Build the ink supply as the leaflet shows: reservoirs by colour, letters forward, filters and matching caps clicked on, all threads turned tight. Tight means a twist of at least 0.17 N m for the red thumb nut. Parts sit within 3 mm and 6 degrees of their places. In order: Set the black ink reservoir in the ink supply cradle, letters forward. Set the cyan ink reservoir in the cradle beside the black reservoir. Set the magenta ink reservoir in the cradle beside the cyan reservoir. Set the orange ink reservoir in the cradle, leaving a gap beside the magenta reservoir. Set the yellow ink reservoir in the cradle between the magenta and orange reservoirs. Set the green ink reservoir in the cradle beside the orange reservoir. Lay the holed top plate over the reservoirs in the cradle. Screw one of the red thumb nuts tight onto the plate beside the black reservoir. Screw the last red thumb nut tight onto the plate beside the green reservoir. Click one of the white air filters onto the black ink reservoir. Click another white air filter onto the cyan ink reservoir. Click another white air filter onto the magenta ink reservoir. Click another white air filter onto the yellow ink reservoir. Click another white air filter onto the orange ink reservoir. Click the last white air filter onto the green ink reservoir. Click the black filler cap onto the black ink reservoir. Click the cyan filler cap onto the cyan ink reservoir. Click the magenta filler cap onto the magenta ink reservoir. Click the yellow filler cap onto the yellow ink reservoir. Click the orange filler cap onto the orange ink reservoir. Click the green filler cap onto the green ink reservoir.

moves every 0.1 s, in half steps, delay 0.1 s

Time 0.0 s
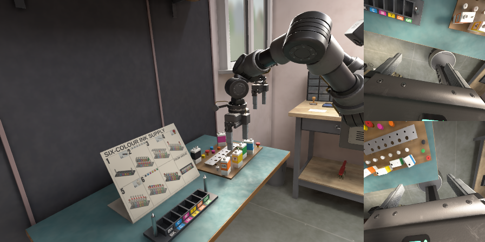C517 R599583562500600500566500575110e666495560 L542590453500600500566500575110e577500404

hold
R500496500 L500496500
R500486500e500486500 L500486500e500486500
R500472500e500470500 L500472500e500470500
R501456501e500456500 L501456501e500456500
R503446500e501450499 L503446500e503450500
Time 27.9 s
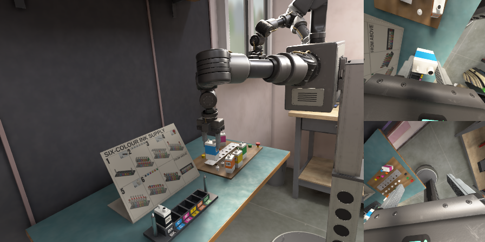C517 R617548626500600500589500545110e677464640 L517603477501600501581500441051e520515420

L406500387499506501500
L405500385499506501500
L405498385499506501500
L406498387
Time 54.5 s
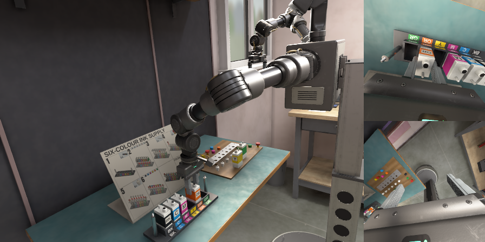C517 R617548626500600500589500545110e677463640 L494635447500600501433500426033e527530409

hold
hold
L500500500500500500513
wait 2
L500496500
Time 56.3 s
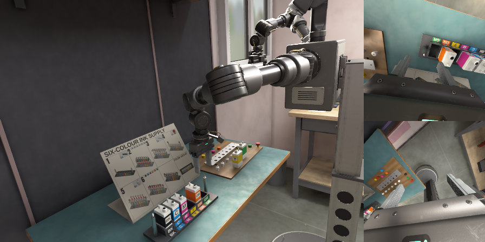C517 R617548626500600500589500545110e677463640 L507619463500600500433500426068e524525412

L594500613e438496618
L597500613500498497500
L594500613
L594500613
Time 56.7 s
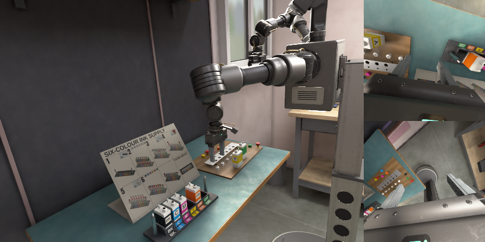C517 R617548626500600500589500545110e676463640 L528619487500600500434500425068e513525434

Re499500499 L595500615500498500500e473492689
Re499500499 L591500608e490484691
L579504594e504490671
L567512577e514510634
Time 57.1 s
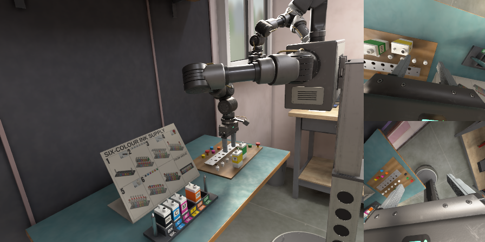C517 R617548626500600500589500545110e676463640 L546619508500600500434500424068e507524469

L544522552501498499500e517522584
L525528529
L509522511
hold
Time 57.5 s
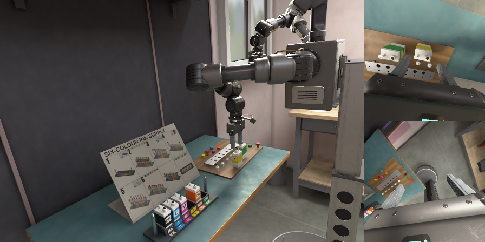C517 R617548627500600500589500545110e676463640 L556622520500600500435500424068e510527489

hold
hold
hold
hold
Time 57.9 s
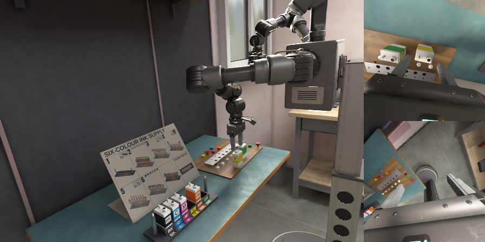C517 R617548626500600500589500545110e676463640 L556624520500600500435500424068e510529490

L500516500
L500534500500502500500
L501550499
L501554499
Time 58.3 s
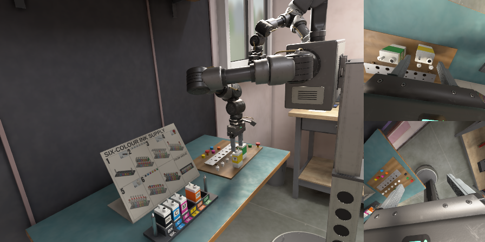C517 R617548626500600500589500545110e677463640 L556625520500600500435500424068e511531490

L500548500
L500536500500500500496
L500520500
hold
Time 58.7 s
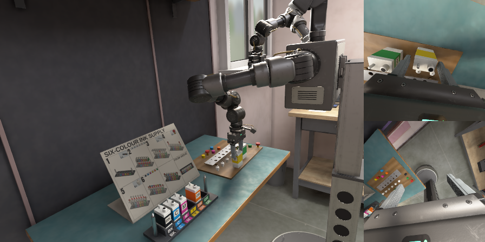C517 R617548626500600500589500545110e677463640 L556635520500600500434500424068e511539489

hold
L500500500501500501479
hold
hold
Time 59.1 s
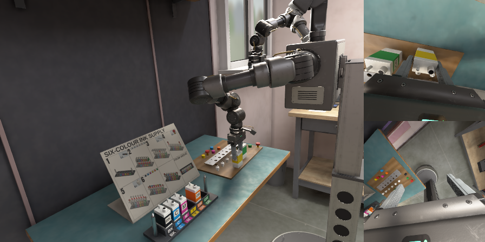C517 R617548626500600500589500545110e676463640 L556637520500600500435500424052e511540489

hold
L501496499
L501478499500496500490
L499452499500490500500
L491418492500478500500e491424495
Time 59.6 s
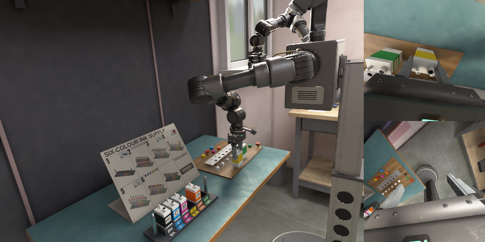C517 R617548626500600500589500545110e676463640 L556636520500600500435500424051e511540489

L484392482499464499500
L468384461499450499500
L453392442499442499500
L435414420500436500500
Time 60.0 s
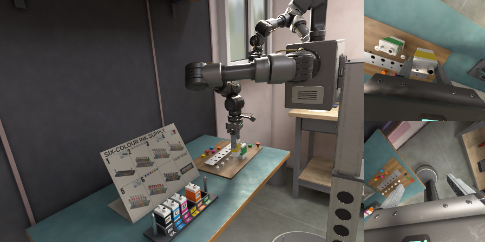C517 R617548626500600500589500545110e676463640 L554620518500600500449500414051e509523484

L422436405500432500500
L415462395499428499500e519472320
L411480394499426499500e533492328
L411492394499426501500
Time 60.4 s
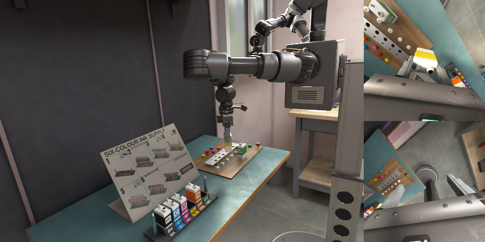C517 R617548626500600500589500545110e676463640 L541604503500600501489501401051e509512453

L412496395499430501500
L411500394499432501500
L409502392499436501500
L408502391499440501500
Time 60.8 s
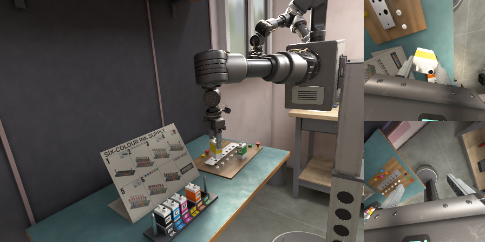C517 R617548626500600500589500545110e677463640 L522603480501600501542500409051e518515423

L408500391499448501500
L408500394499462501500
L409500395499476501500
L417504402
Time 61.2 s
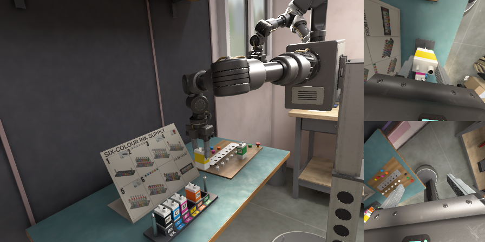C517 R617548626500600500589500545110e677463640 L504603459501600501571500430051e529521406

L424512412
L443526435
L461540457
L478554479
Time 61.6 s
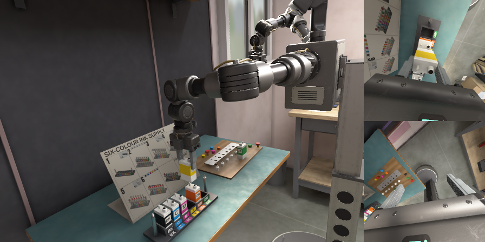C517 R617548626500600500589500545110e677463640 L490605442501600501575500433051e532523402

L488564492e489502512
L496572499
L499574499
L500564500
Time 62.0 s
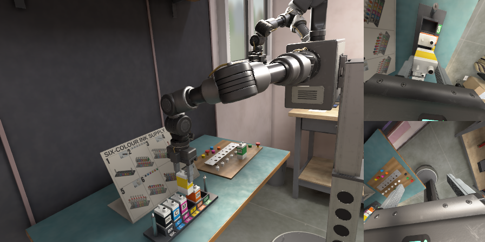C517 R617548626500600500589500545110e676462641 L487617439501600500574500433051e530524405

L500548500
L500526500
hold
hold
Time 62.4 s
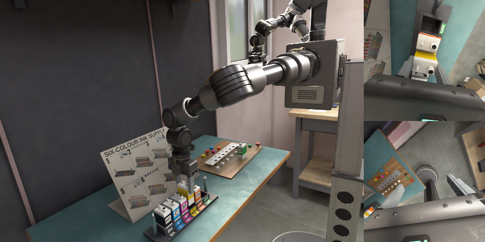C517 R617548626500600500589500545110e676463641 L487627439500600500574500433051e528526407

hold
hold
L500510500
L500522500
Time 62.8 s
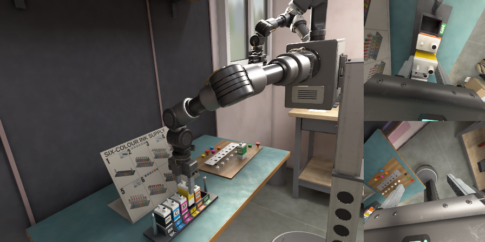C517 R617548626500600500589500545110e676463641 L487627439500600500574500433051e528526407

L500530500
L500530500e497518506
L501528501e495518506
L501524501
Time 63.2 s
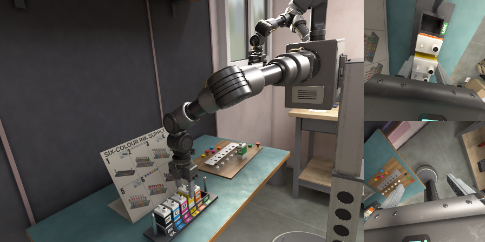C517 R617548626500600500589500545110e676463640 L487632439500600500574500433051e527528409

L500514500
hold
hold
hold
